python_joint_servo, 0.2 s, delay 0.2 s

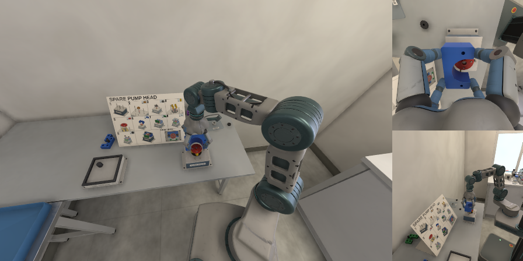R joints 23 -82 12 95 -2 73 -94, 405 258 1018, -1 1 -100, -90 43 1, 89, tips 0 -54 157, 55 0 157, 0 55 157, -54 0 157. Torso joints 570. Base. Head 12 49. Camera 17 179 1539, 65 13 -75, 20 -98 0
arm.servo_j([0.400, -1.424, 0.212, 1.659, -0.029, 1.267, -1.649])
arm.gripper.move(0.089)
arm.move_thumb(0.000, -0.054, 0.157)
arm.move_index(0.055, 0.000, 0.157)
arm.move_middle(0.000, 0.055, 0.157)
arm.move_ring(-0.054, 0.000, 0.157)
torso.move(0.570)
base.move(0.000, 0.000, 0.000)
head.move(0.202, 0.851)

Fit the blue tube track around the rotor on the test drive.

arm.servo_j([0.407, -1.432, 0.217, 1.679, -0.027, 1.241, -1.651])
arm.gripper.move(0.074)
arm.move_thumb(0.000, -0.034, 0.153)
arm.move_index(0.023, 0.000, 0.149)
arm.move_middle(0.001, 0.023, 0.149)
arm.move_ring(-0.023, 0.000, 0.149)
